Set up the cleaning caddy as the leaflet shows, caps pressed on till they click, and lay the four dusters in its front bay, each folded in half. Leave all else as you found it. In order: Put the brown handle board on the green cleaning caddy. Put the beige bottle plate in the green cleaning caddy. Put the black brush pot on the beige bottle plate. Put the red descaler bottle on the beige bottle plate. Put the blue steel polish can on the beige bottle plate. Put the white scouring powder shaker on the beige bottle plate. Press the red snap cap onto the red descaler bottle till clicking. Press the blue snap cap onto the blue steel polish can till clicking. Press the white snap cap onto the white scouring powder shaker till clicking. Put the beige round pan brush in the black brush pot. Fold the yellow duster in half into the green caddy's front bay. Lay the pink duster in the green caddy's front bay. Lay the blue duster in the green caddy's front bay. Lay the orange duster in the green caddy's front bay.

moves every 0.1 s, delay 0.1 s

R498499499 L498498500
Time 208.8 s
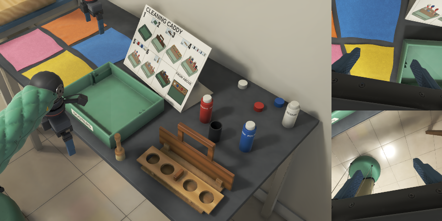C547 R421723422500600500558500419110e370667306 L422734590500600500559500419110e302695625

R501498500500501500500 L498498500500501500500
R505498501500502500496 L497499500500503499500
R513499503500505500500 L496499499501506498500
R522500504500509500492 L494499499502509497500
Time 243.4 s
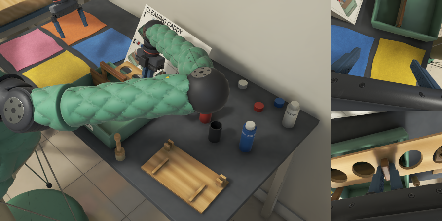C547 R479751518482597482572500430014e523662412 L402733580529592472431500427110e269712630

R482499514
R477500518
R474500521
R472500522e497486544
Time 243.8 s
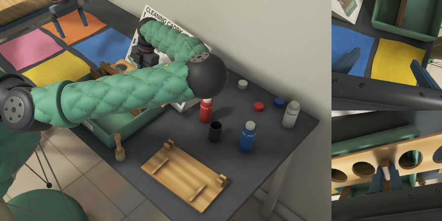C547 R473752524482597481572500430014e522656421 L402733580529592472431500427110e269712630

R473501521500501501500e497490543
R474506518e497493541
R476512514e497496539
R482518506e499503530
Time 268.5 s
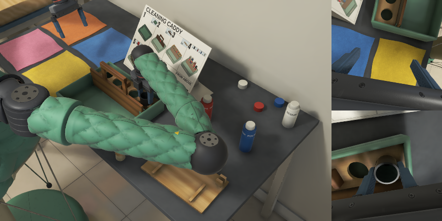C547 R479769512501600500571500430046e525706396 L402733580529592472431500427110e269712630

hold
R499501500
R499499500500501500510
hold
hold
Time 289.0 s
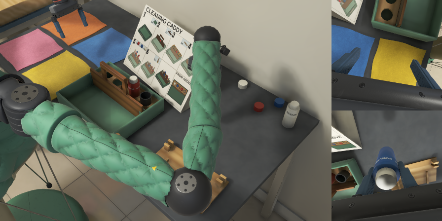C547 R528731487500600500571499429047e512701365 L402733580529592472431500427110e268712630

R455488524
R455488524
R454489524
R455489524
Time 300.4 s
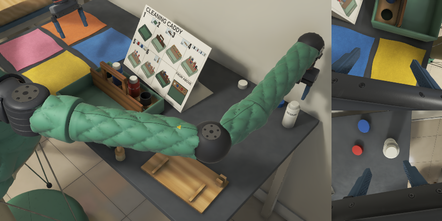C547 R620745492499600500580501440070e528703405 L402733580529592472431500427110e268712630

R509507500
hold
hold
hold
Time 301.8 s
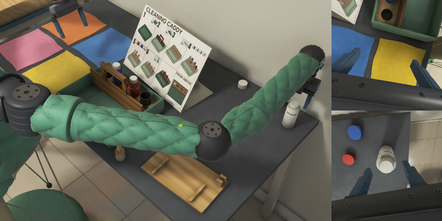C547 R623759493500600500580499440067e528707407 L402733580529592472431500427110e268712630

R499525501
R499517500
R498509500
R498502500
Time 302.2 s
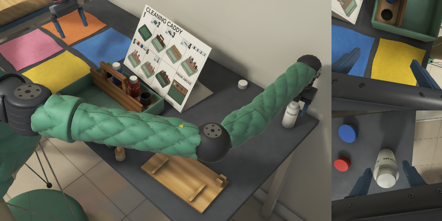C547 R623768493500600499580499440067e528709408 L402733580529592472431500427110e268712630

hold
hold
R499498499500500500460
R499498499500500500460
R498498499500500499460
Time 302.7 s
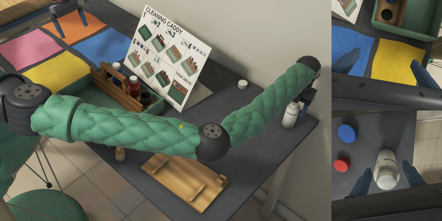C547 R623768493500600499580499440067e528710408 L402733580529592472431500427110e268712630

R498498500500500499460
R498498500500500500490
R499498500500500500490
R499498500500500500490
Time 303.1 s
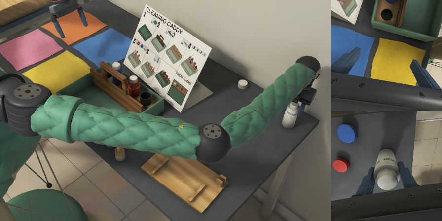C547 R623768493501600499580499440047e528710408 L402733580529592472431500427110e268712630

hold
hold
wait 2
R498494499
R498488499
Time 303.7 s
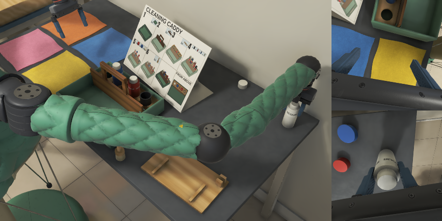C547 R623768493500600499580499440047e528710408 L402733580529592472431500427110e268712630

R499478499
R498469500e502493510
R493460500e501491506
R486456500e501490502
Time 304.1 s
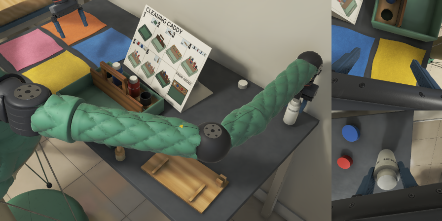C547 R623759493501600499580499440047e528706407 L402733580529592472431500427110e268712630

R472461499500499500500
R460470500
R453480500
R449485501501499501500
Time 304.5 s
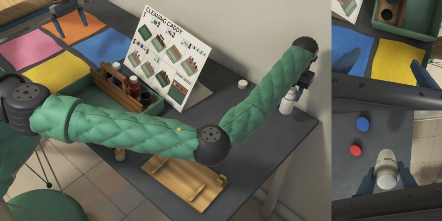C547 R611746493501600499581498441047e526704397 L402733580529592472431500427110e268712630

R448488501501498501500
R447488501500498501500
R448488501500498501500
R448488501
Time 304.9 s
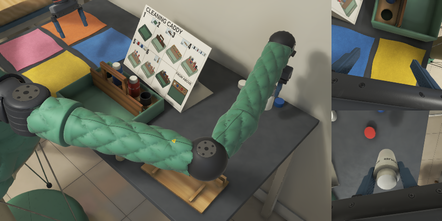C547 R593742493501600500582499442047e523703388 L402733580529592472431500427110e268712630

R447488500500499501500
R447487501500498501500
R448488501
R447488501
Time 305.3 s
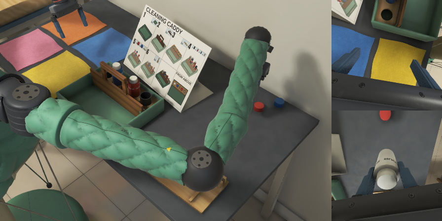C547 R570737494501600500583499445047e519702378 L402733580529592472431500427110e268712630

R448488500500499501500
R447487501500498501500
R447488501
R448488502500498501500
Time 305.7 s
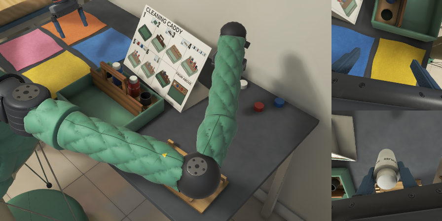C547 R549733494501600500584499446047e516701373 L402733580529592472431500427110e268712630

R448489504
R448489506500498500500
R448490508500498500500
R448491511500498501500
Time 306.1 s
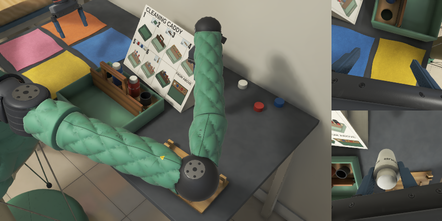C547 R528729496501600500585499448047e516701373 L402733580529592472431500427110e268712630

R448492514500497501500
R449492517500497501500
R450493520500497501500e513498530 Le503502501
R452495522500497501500
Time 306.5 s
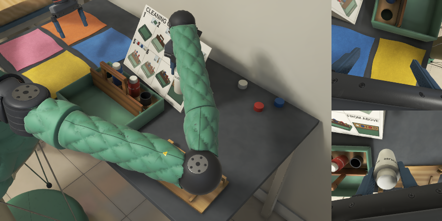C547 R508726502500600500587500451047e520701381 L402733580529592472431500427110e269712630

R451494526500496500500
R453496527500496500500
R454496529500496500500
R456497529500496501500e514499551
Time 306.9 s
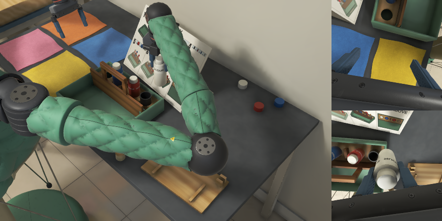C547 R492725511500600500589499455047e525700393 L402733580529592472431500427110e269712630

R457497529500496501500e512496552
R457497529501496500500
R457497529501497500500
R456496530500497500500
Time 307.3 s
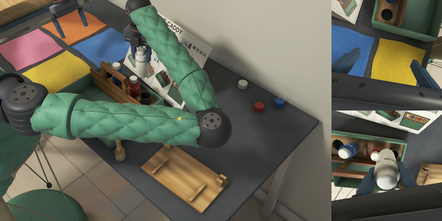C547 R472725525500600500592500461047e530699420 L402733580529592472431500427110e269712630

R457497530500497500500
R458498531500497500500e501498561
R460499531e497495560
R460499532
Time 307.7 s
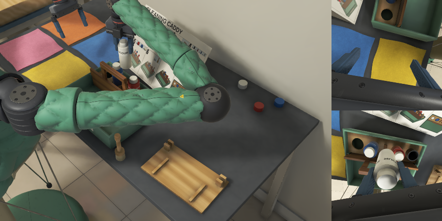C547 R455724538500600499593500464047e531697445 L402733580529592472431500427110e269712630

R461499533
R461502533
R467515528
R475530521
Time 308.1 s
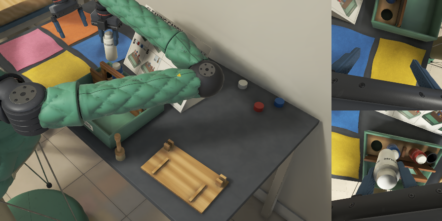C547 R440726551500600499593500464047e527697467 L402733580529592472431500427110e269712630

R487541511
R496544502e499524502
R500540498e501522497
R500532498e500518498
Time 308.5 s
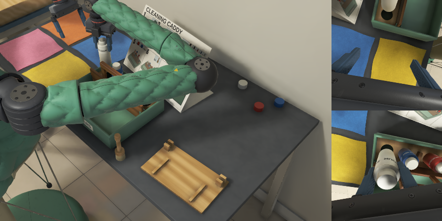C547 R435740556500600499593500464047e526703471 L402733581529591472431500427110e269712630

R500522499e499515500
R499511500e500508500
R499506499
hold
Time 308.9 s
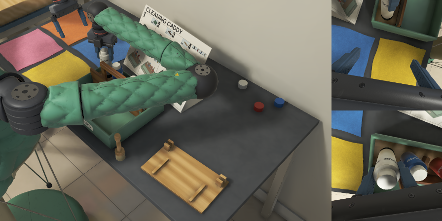C547 R435752556500600500593500464047e526709470 L402733580529592472431500427110e269712630

hold
hold
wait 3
R500499499
hold
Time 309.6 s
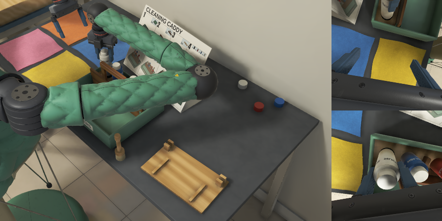C547 R435752556500600500593500464047e526709470 L402733580529592472431500427110e269712630

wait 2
R499499499
R499500499
R499502499
R500503500
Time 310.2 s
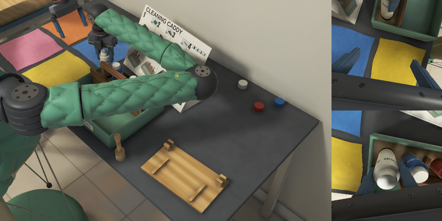C547 R436752555500600500593500464047e526709470 L402733580529592472431500427110e269712630

R500504500
R499503500
R499503499
R499503499
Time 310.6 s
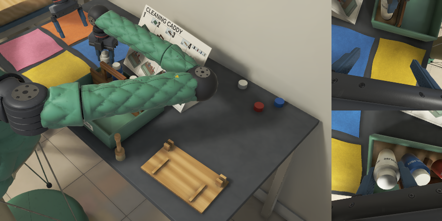C547 R436754556500600500593500464047e526710470 L402733580529592472431500427110e269712630

R499503499
R499502499
hold
hold
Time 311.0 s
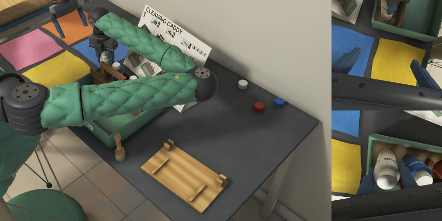C547 R436756556500600500593500464047e526711470 L402733580529592472431500427110e269712630

hold
R499499499
R499502499
R499505499
R499508500
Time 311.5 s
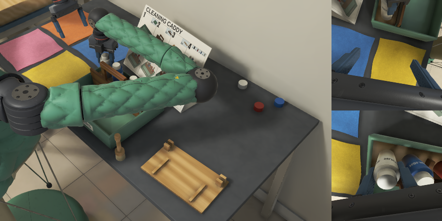C547 R436757555500600500593500464047e526711470 L402733580529592472431500427110e269712630

R500510500
R500512499
R499512499
R499510499
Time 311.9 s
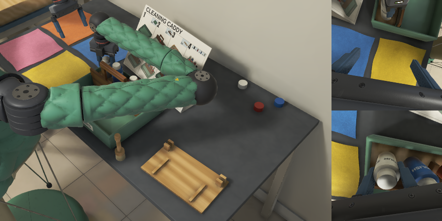C547 R436762556500600500593500464047e526714469 L402733580529592472431500427110e269712630

R499507499
R499503499
R499501500
hold
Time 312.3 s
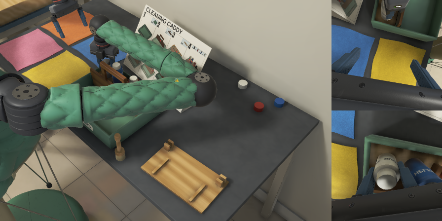C547 R436765555500600500593500464047e526716469 L402733580529592472431500427110e269712630

hold
R499500499
R499499499500500500510
R499499500500500500508
hold
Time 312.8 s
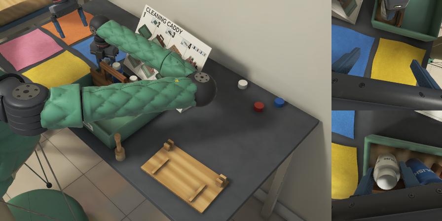C547 R436765556500600499593499464056e526716469 L402733581529592472431500427110e269712630

R499498499
R499496499
R500491499
R500485499
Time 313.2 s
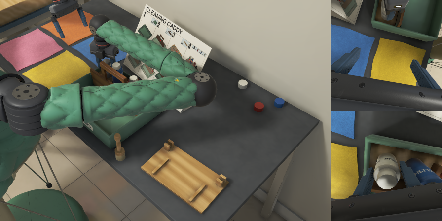C547 R436764556500600500593500464055e526715469 L402733580529592472431500427110e269712630

R499476499e501489502
R499469499e500484504
R499464499e501483503
R499465499e500486504
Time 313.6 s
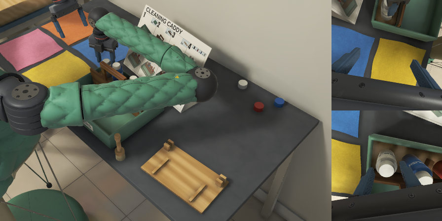C547 R436754555500600500593500464055e526711470 L402733580529592472431500427110e269712630

R499471500e500489504
R499480500
R499488500
R499495499
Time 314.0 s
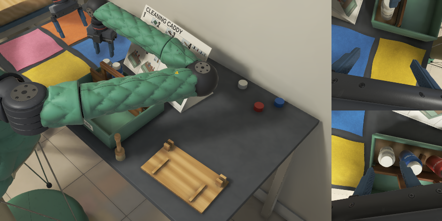C547 R436744556500600500593500464055e526705471 L402733580529592472431500427110e269712630

hold
hold
R503498496
R507498493500501500500
R514497487500503500500
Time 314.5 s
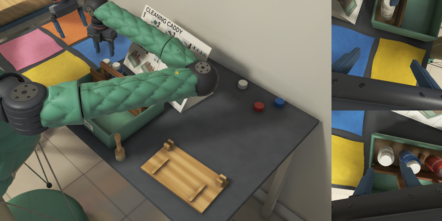C547 R437744555500600499593500464055e527705470 L402733580529591472431500427110e269712630

R520496481500504500503
R529494474500505500500
R534493470500506500504
R537494468500507500500
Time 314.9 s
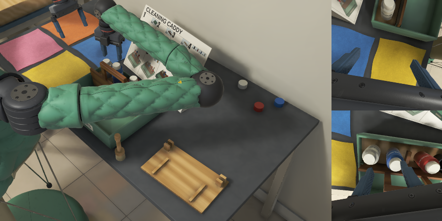C547 R446742547500600500591500458059e529705457 L402733580529591472431500427110e269712630

R539495467500507500500e505498441
R540496467500507500500e502497440
R540497469500506500500
R542499469500506500500
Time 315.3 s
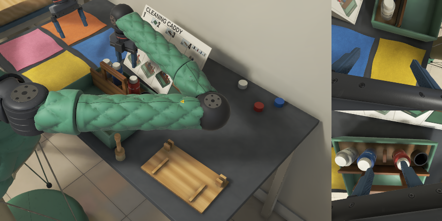C547 R465741532499600500586501449059e531703426 L402733580529592472431500427110e269712630

R542501469500505500500
R542501469500505499500
R541501469500505499500
R540501470500505499500
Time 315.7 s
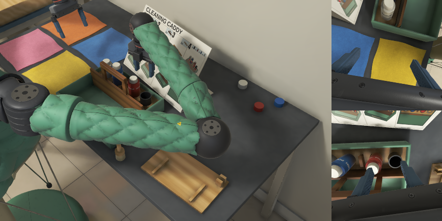C547 R480742521500600500583501444059e528704407 L402733580529592472431500427110e269712630

R542501469499505500500
R541501469499504500500
R541501470500505500500
R542501470500505499500
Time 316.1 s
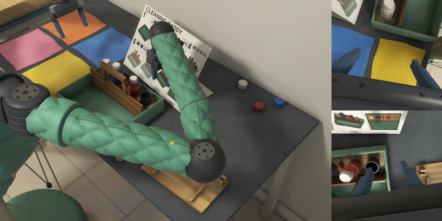C547 R500743506499600500578501437059e521703383 L402733580529592472431500427110e269712630

R542501471500505499500
R544502475500504499500
R545504480500504500500
R548505486500504500500
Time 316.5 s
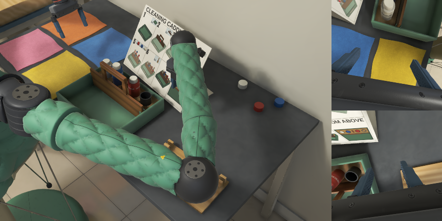C547 R518745496499600500574501433059e515701370 L402733580529592472431500427110e269713630

R549507491500503499500
R549508498500502499500
R549509504
R547510511
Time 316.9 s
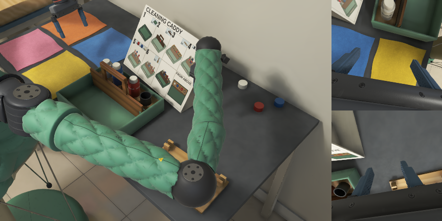C547 R537748494499600500572501430059e514701369 L402733580529592472431500427110e269713630

R547511516
R546511518
R546511519e515505534 Le503502501
R546512519e516504535
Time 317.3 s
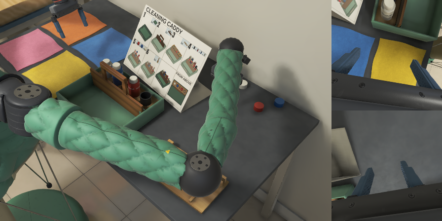C547 R559754501499600500572501430059e520704380 L402733580529592472431500427110e269713630

R546511519
R546512519
R546511520500501499500
R545510520
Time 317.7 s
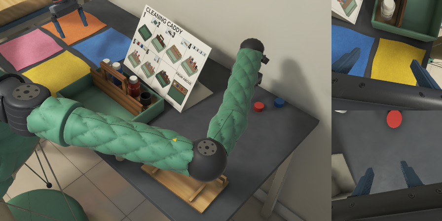C547 R576759507499600500572501430059e523705390 L402733580529592472431500427110e269713630

R544512519
R538519516
R531527514
R518530509e505509527
